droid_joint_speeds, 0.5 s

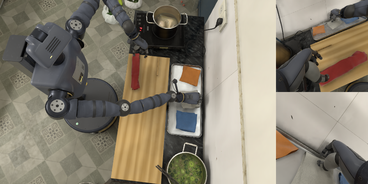R joints 71 -6 -85 20 1 -20 87, 845 -15 785, 55 11 -83, 83 2 55, 7, tips 15 31 124, 16 62 125, 6 44 74, -10 40 66, -21 39 60. L joints 69 77 -76 130 67 -57 65, 439 228 847, -13 -34 -93, -99 1 13, 39, tips 15 -10 124, 15 -84 125, 6 -44 74, -10 -40 66, -21 -39 60. Torso joints 581. Base. Camera 473 -404 2007, -2 31 -95, 100 9 1

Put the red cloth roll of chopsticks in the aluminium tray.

[-0.01, 0.00, 0.01, -0.03, -0.16, 0.04, 0.15, 0.92, 0.000, 0.000, 0.000, 0.000, 0.000, 0.000, 0.000, 0.000, 0.000, 0.000, 0.000, 0.000, 0.000, 0.000, 0.000, 0.00, 0.00, 0.00, 0.00, 0.00, 0.00, 0.00, 0.59, 0.000, 0.000, 0.000, 0.000, 0.000, 0.000, 0.000, 0.000, 0.000, 0.000, 0.000, 0.000, 0.000, 0.000, 0.000, 0.000, 0.000, 0.000, 0.000]
